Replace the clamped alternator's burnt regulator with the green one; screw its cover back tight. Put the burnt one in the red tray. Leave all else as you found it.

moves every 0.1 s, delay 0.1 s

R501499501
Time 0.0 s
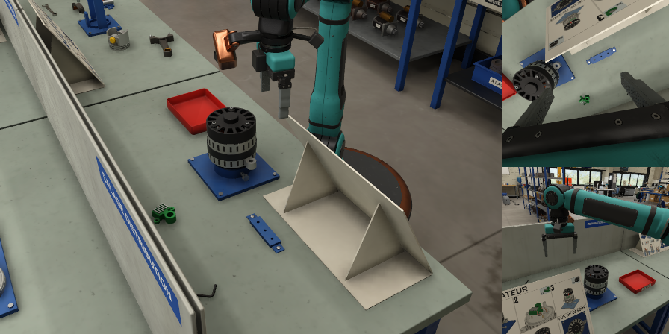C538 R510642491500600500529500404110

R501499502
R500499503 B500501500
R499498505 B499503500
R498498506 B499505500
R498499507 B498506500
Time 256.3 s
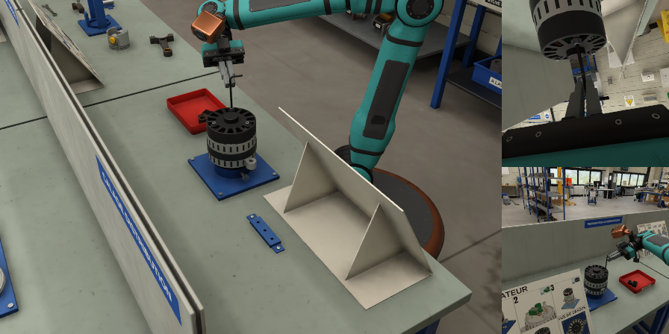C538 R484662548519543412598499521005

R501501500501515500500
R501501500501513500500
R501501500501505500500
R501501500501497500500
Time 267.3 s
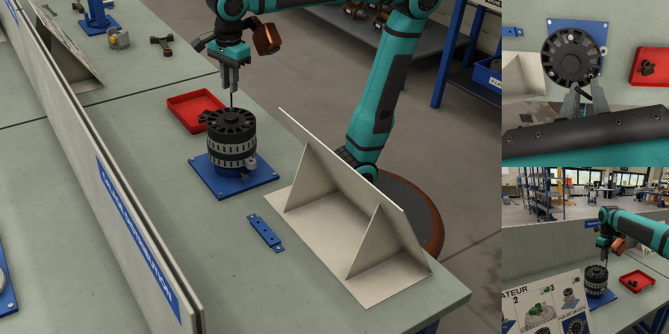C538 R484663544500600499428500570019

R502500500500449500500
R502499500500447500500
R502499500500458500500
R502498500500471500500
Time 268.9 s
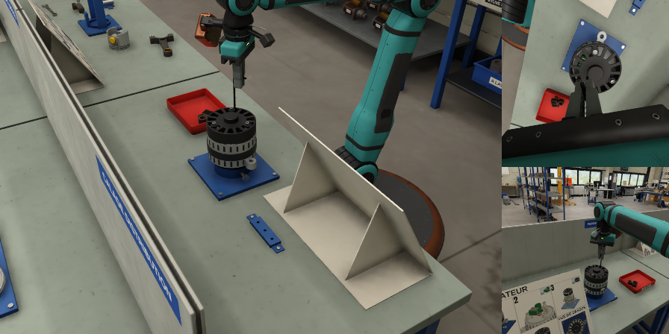C538 R490657538501600500470501405005

R507499494499461500500
R509499493499452500500
R510500492500445500500
R511500492500443500500
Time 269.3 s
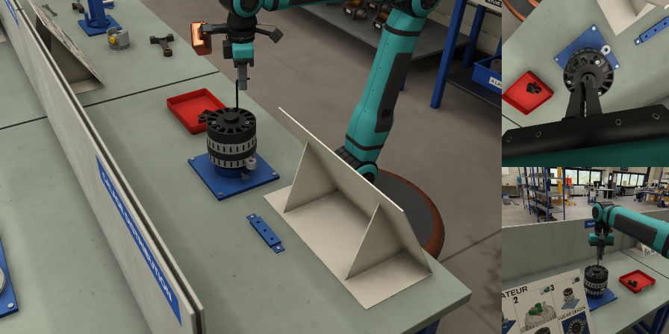C538 R492658536500600500519500402005

R511501492500443500500
R510502492499445500500
R508505493499457500500
R506507496499472500500
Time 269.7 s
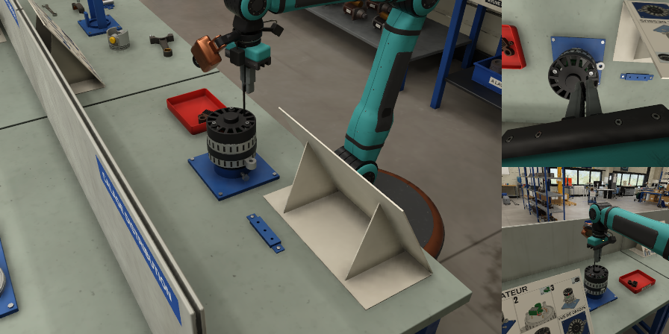C538 R496658533500600500576500436005

R503506498500487500500
R502503500500495500500
hold
hold
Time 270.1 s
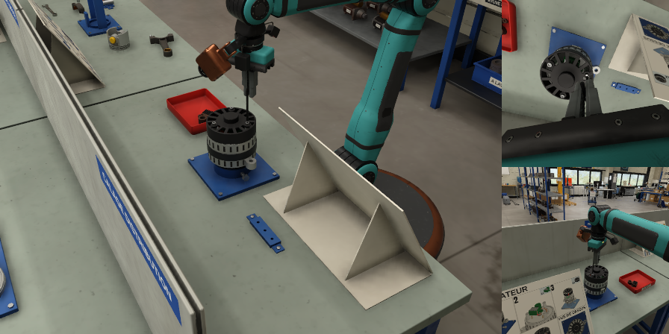C538 R497660532500600500587500450005

hold
R500500500
R500501500
R500502500
R501502501
R501502501
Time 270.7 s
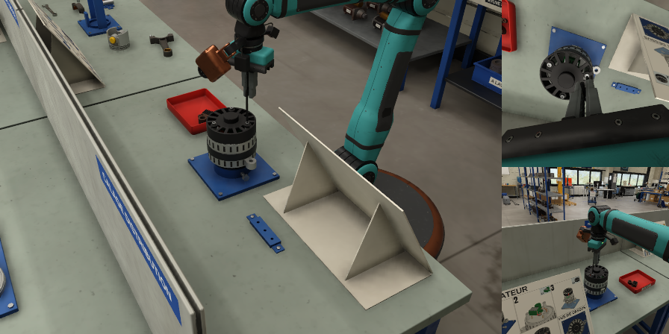C538 R497661532500600500587500450005

R501502501
R501501500500499500500
R501501500
R501501500
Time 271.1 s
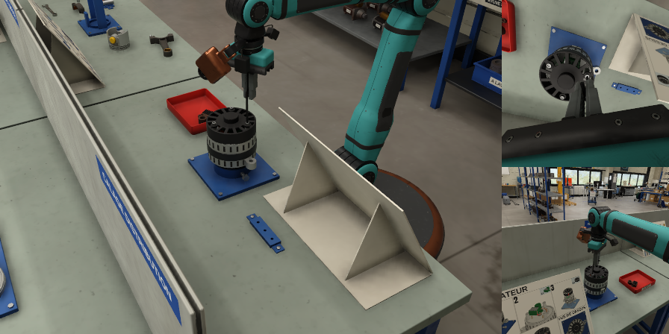C538 R497662532500600500587500450005

R501502500
R501502500
R501502500
R501501500
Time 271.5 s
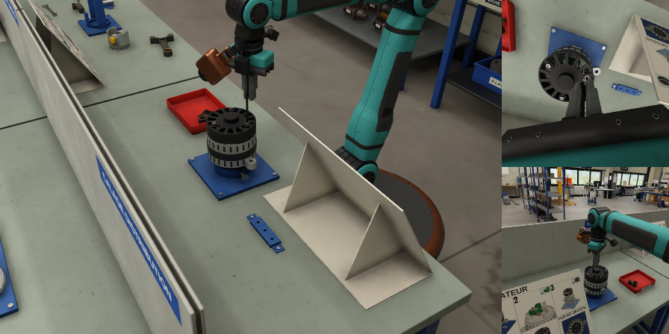C538 R497663532500600501587500451005

hold
hold
R502501499500514500500
R504500498501528500500
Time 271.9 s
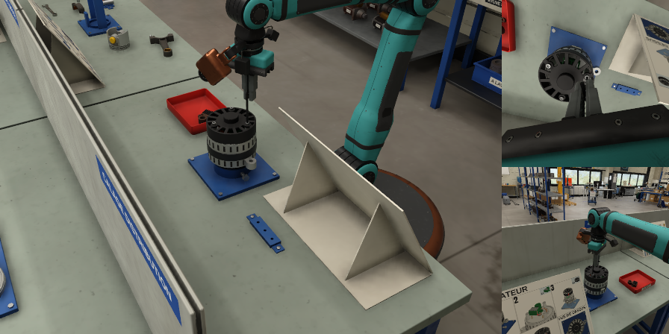C538 R497663532500600501587500450005

R505500497501538500500
R505500496501540500500
R504500496500541500500
R503500496500542500500
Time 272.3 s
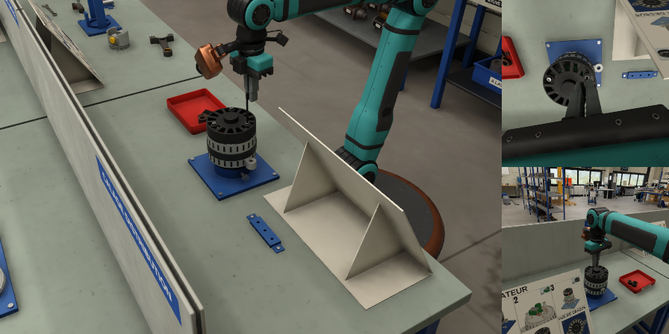C538 R498663531501600501559501419005

R503500496500542500500
R502500496500542500500
R502500497500542500500
R501500497500543500500
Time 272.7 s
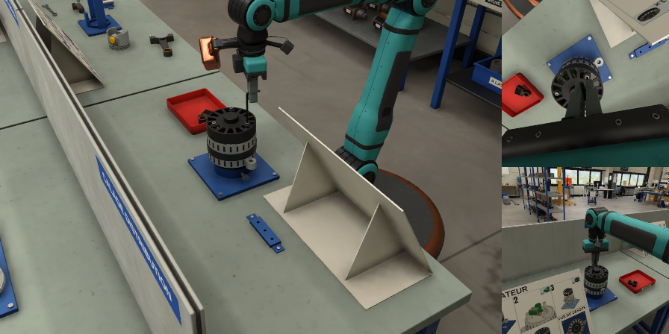C538 R498663530501600501515500401005

R501500498501543500500
R501500498501543500500
R501500498501543500500
R501500497500543500500
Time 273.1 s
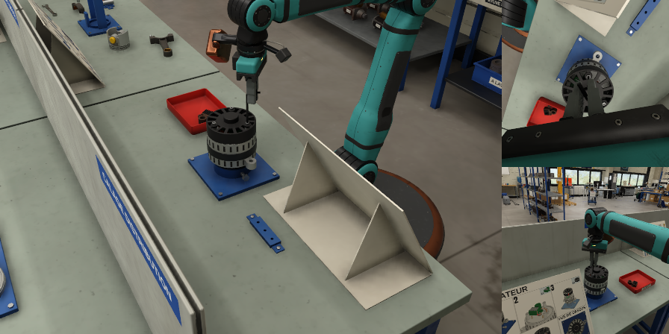C538 R498663529501600501467501406009

R500500497500544500500
R500500497501544500500
R500500497501544500500
R499500497501543500500
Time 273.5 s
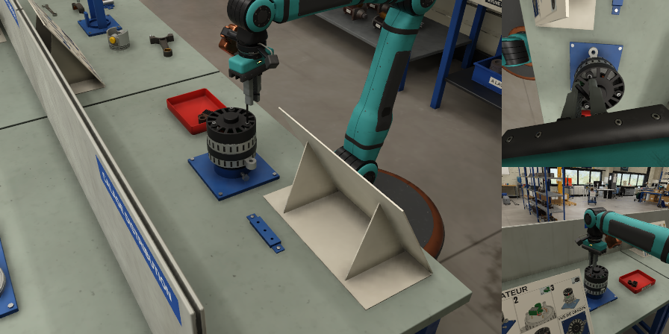C538 R498663528501600500426501432014

R499500497500544500500
R498500497500543500500
R499500498500536500500
R499500499501528500500
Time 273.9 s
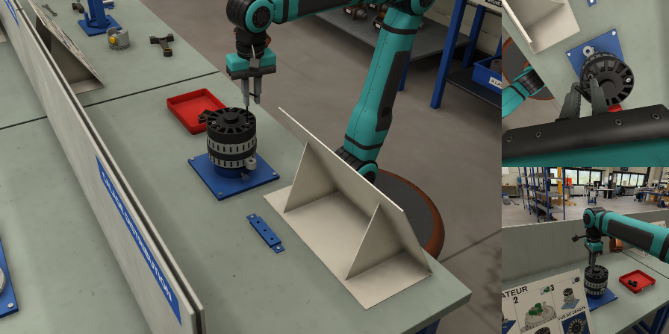C538 R498663526501600499404501473017

hold
R500500500501511500500
hold
hold
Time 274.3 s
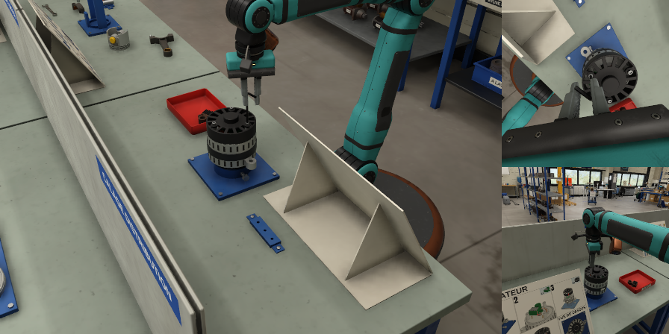C538 R497663526501600500401501488018

hold
R501500501500485500500
R502500500500466500500
R502500501500451500500
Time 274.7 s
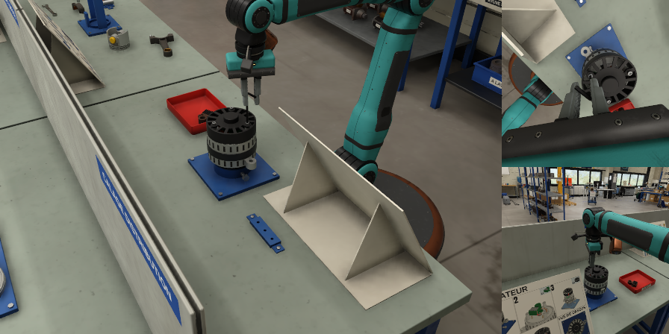C538 R497663526501600500402501480016

R502499500500450500500
R501499502500461500500
R501498502499474500500
R500491502499485500500
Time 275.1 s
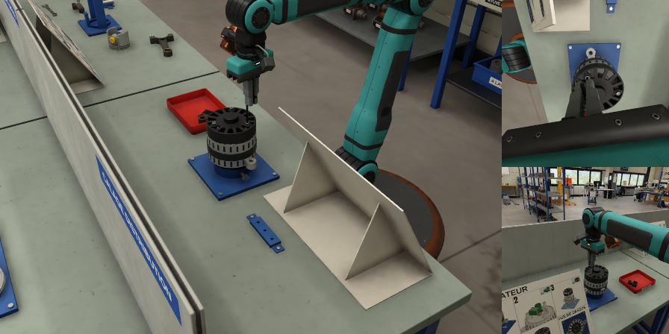C538 R497663526501600500428501431005

R497485502500487500500
R490483503500476501500
R483487505500461501500
R479493506500449501500
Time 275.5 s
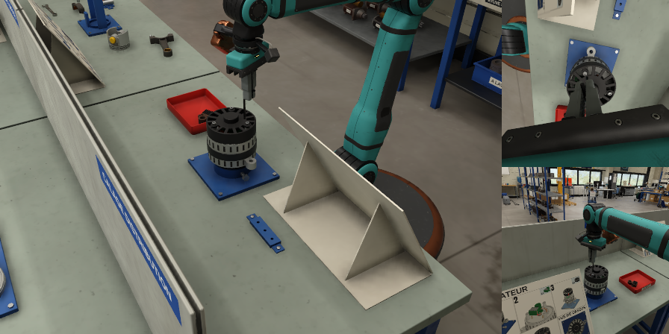C538 R495659527501600500446501416005

R478496507500446500500
R481497506500453501500
R485498505500462500500
R488499504499469501500
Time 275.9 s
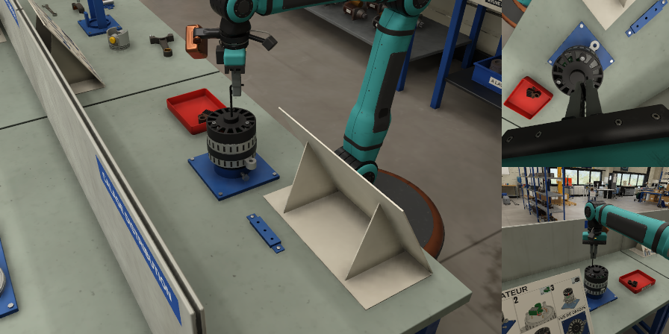C538 R488658529501600501503501400005

R488499504500470500500
R485499505500463500500
R480500506500454500500
R478501506500447500500
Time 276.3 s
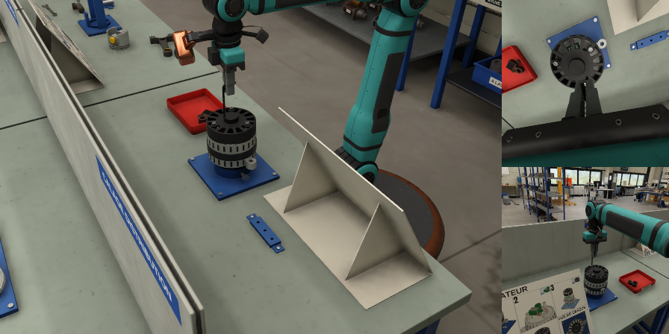C538 R483657530501600501543501410005

R478503506500447500500
R484505505500460501500
R490508504500475501500
R496506502500488500500
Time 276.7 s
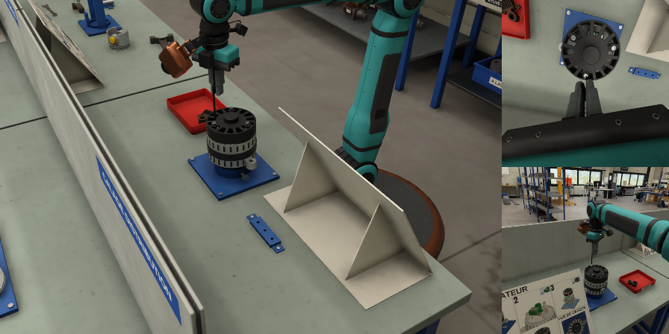C538 R476659532500600501585501447005

R499503501500495500500
hold
hold
hold
hold
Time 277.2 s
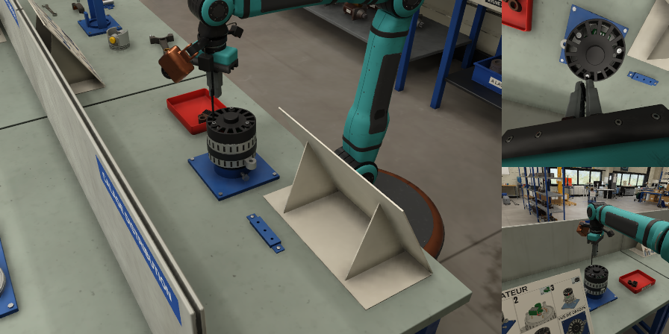C538 R475661532500600501588501453005

R501501501
R502502501
R502502501
R501502501
hold
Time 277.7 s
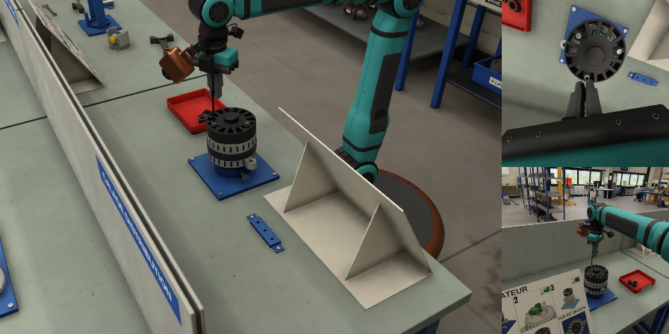C538 R475661532500600501588501453005

R501502500
R501501500
R501502500
hold
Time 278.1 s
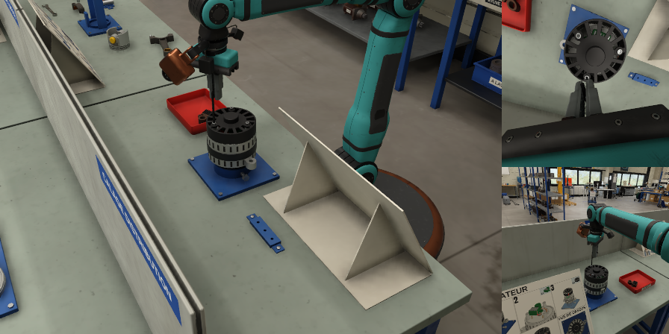C538 R475662532500600501588501453005

R501502501
R501501501
R501501501
hold
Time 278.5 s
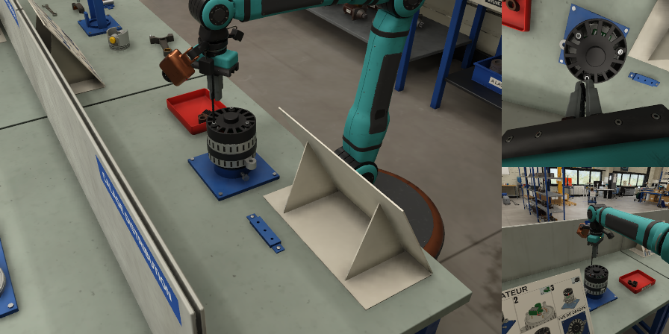C538 R475663532499600501588501453005

hold
R502501500499513500500
R504500499498527500500
R505500498498537500500
R505500497499540500500
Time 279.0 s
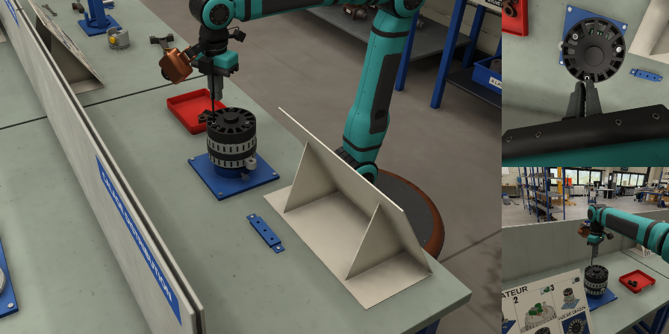C538 R475663532500600500582500442005

R505500496500541500500
R504500495500542500500
R503500495500542500500
R502500496500542500500
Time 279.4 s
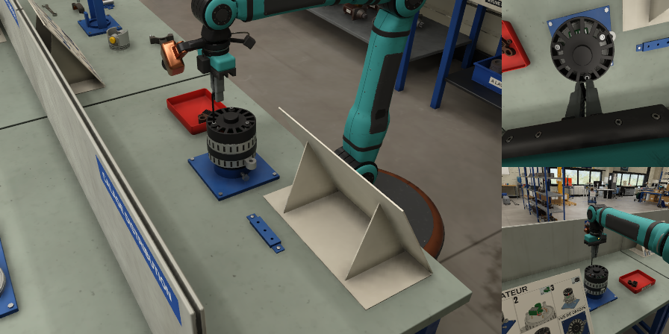C538 R477663531499600500546500411005

R501500497500543500500
R501500497500543500500
R500500498500543500500
R500500498500543500500
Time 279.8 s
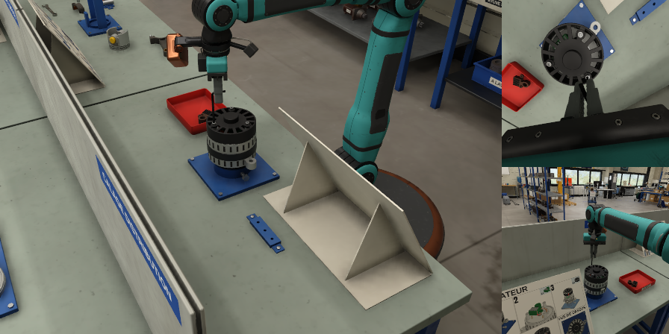C538 R477663530499600500500500400007

R500500498500543500500
R500500497500544500500
R500500497500544500500
R500500497500544500500
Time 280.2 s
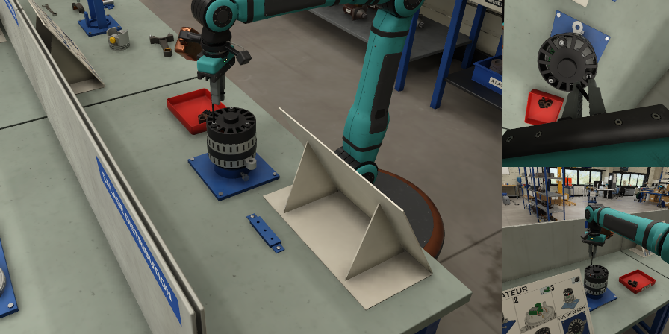C538 R477663529499600500453500412012

R500500497500543500500
R499500497500544500500
R499500498500544500500
R499500498500543500500
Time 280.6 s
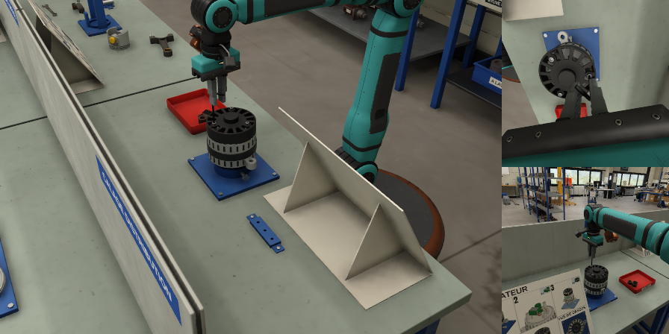C538 R476663527499600500418499443015

R499500499501536500500
R499500499501528500500
R500500500500518499500
hold
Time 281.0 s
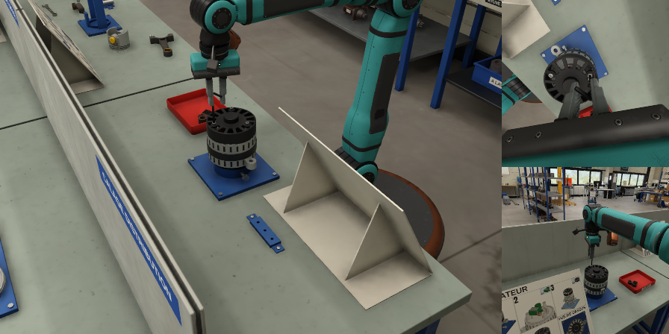C538 R476663527499600500402499480018

hold
hold
R501500501501486500500
R502500501501466500500
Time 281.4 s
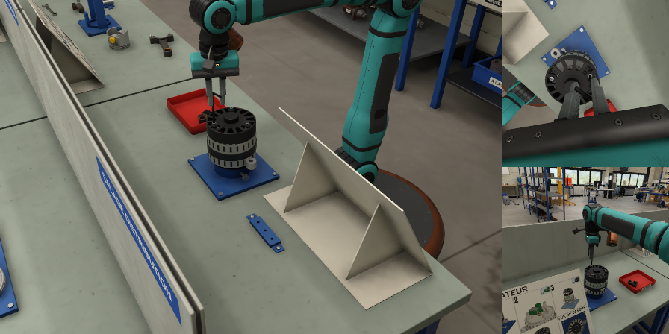C538 R476663526499600500401499485019

R502500501501451500500
R502499501501449500500
R503499501503460502500
R505499499505474504500
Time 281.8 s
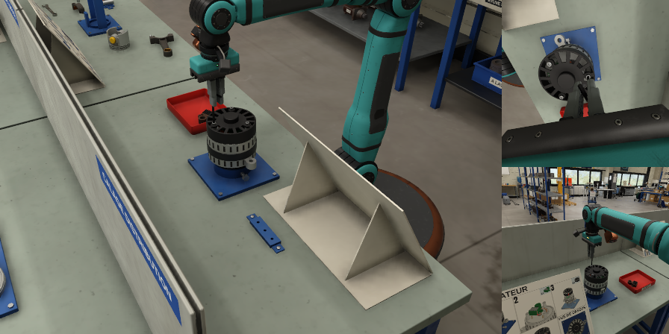C538 R476663527499600501420500440007

R505499499504488505500
R503499499502495503521
hold
hold
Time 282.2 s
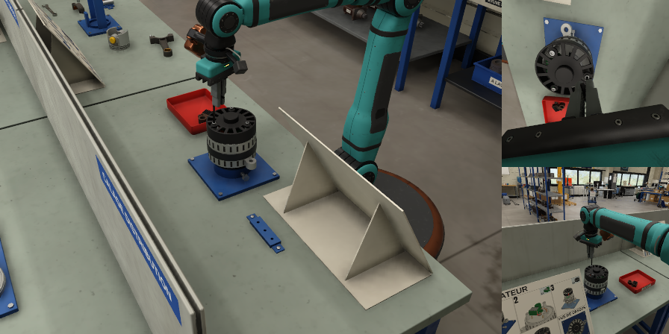C538 R477663526494600505437500422008

hold
R501497501
R501487501
R501476501499498501500
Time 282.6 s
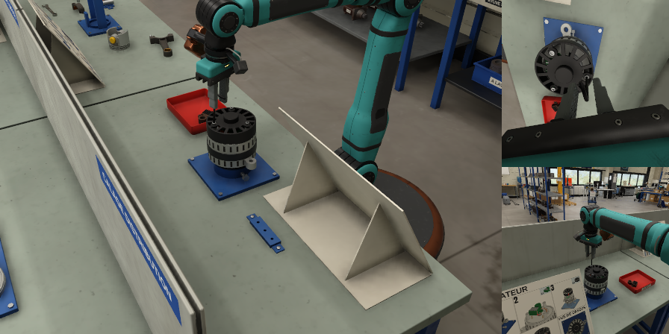C538 R477663526494600505437500422026

R501473503494487506500
R502479505489474512500
R504488507486464518500
R504495508486460522500
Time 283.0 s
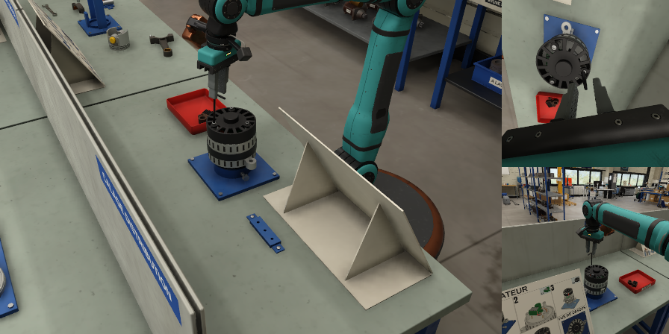C538 R477656527489599498448492415026

R504501508488459525500
R503503507489461527500
R504503506492469524500
R503502505494477521500
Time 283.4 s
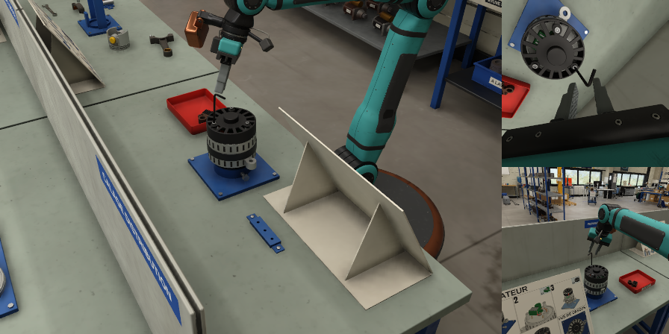C538 R478656529470591473498471404026

R502503505496479521500
R503503506497477524500
R504503507497475529500
R505503507497475532500
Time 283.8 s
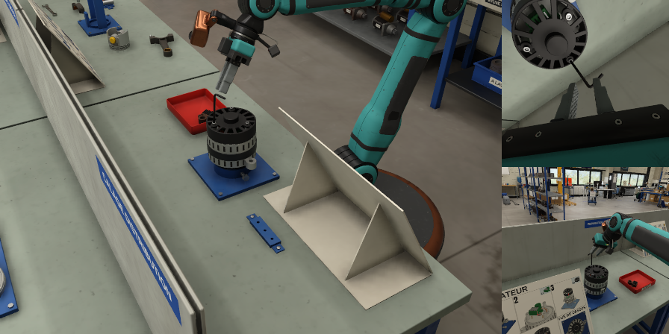C538 R478657531458580457533470411026

R504503507498476533500
R503503507500479533500
R502503507501481533500
R500504504501485528500
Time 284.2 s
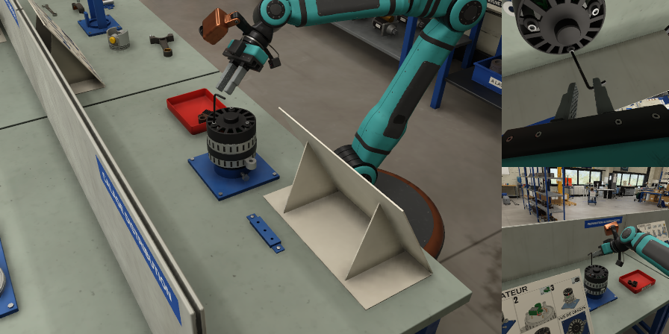C538 R480658533446560441566487426026

R498504500501490521500
R497503498501495512500
R499501499500498506500
R500500500500499502500
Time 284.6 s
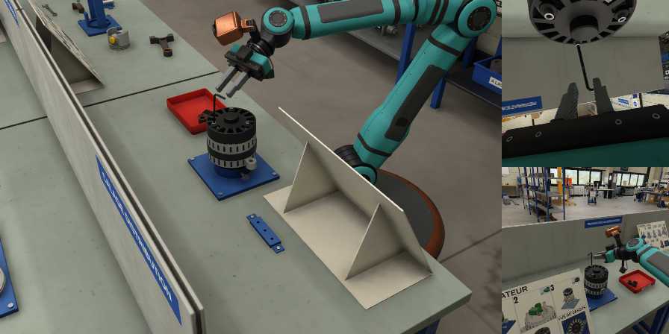C538 R479660534440545434576509436026

hold
hold
hold
hold
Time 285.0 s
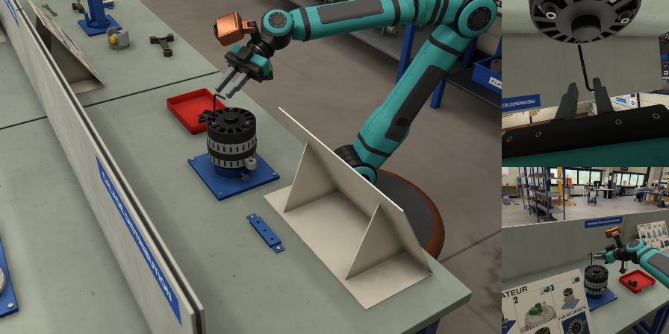C538 R479660533440544433577510437026

hold
R501499499
hold
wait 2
R500502499501507498500
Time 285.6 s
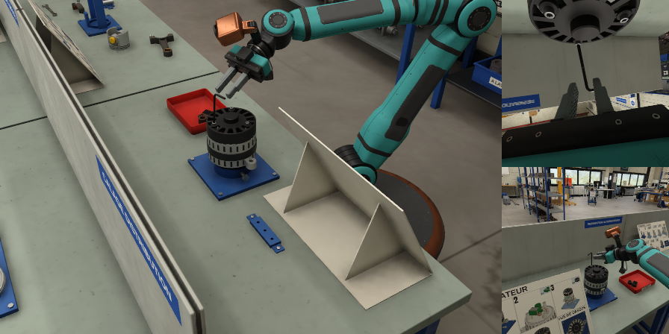C538 R479660533440544433577510437026

R499503497503514496500
R500503496503518496500
R500501496502519497500
R500500497501518498500
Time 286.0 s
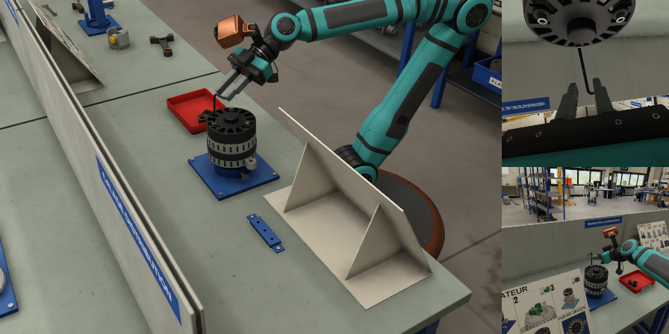C538 R479661532432548444567509426026

R499500497501517499500
R499500497501516500500
R500500497500516500500
R500500497500516501500
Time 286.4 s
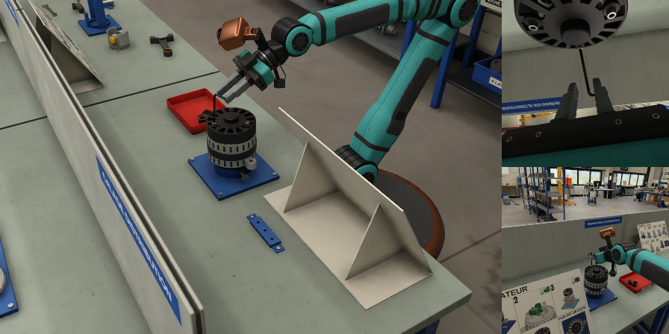C538 R479661531423550460551509414026

R500500497499517502500
R500500496499518503500
R500500496498519505500
R499499496498521506500
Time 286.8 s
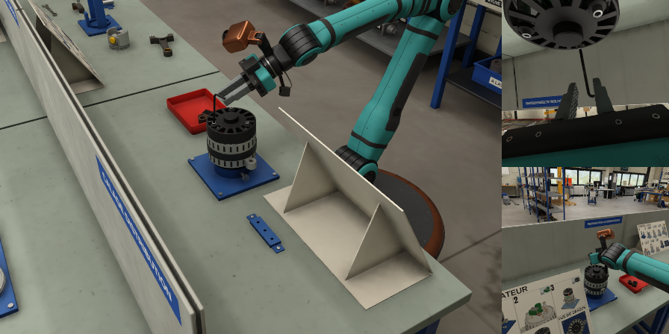C538 R479662530416548476532509406026

R498499496497522508500
R496499495497521509500
R491502496497515508500
R487503498
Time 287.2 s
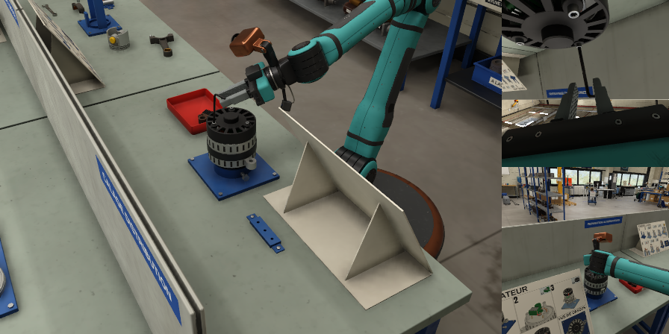C538 R478662528408539496507507401026

R489503500
R495501500500501500475
hold
hold
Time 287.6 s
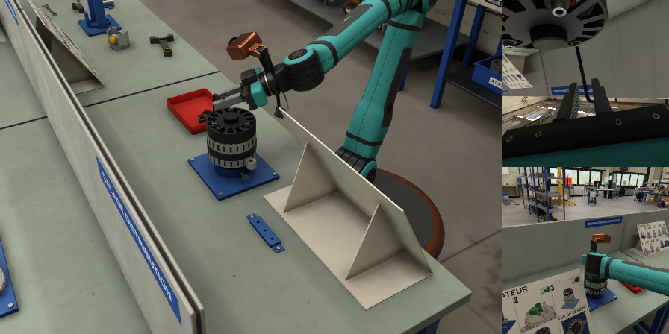C538 R475663528407537500503506400011

hold
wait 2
R500491499501500500500
R500482496503499499500
R499476484512495497500
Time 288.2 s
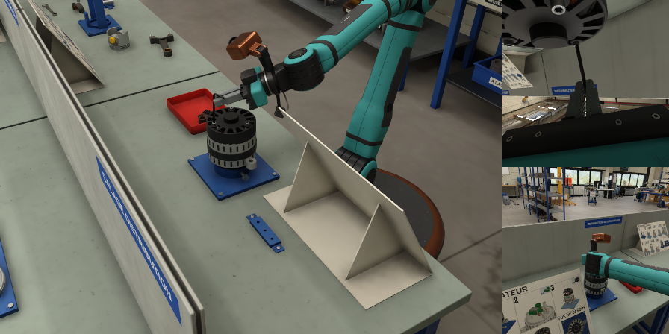C538 R474662528407537500502507400005

R499476471522490494500
R498480462528487492500
R499484462528487492500
R499489471521490494500
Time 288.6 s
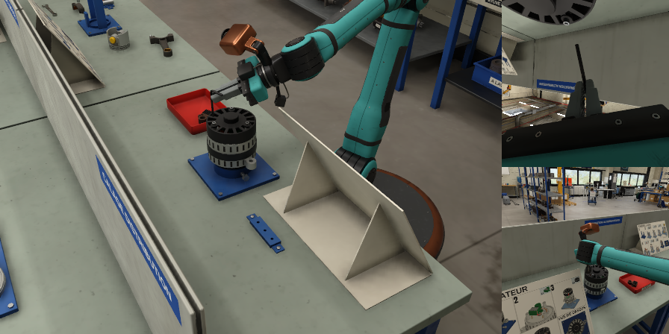C538 R474654518410544500515531406005

R500493480515492496500
R500493480515492496500
R500493473520489494500
R498491458529483491500
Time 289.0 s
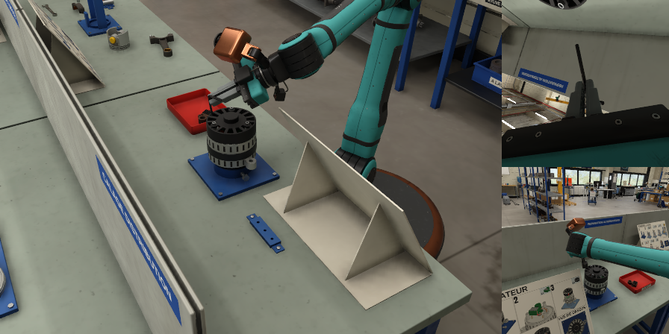C538 R473652510413549501527549417005

R497491446537476488500
R497492437542471487500
R498495437542470486500
R499497445535473488500
